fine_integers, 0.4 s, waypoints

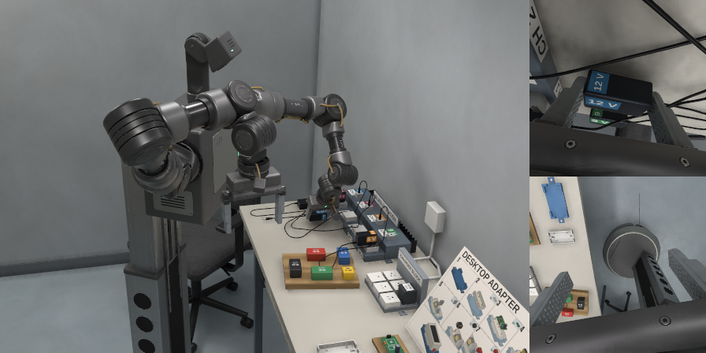R 332 -350 500, 0 0 -100, -77 -64 0, 110. L 285 546 38, -28 46 -84, -86 -51 0, 69. Base. Camera 716 -1465 1179, -28 86 -43, 95 31 1
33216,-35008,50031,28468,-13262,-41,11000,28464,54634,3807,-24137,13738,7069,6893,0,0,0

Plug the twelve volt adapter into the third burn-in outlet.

33067,-34981,50080,28474,-13266,-22,11000,31567,52488,14340,-26788,15295,1678,5930,4,1,3
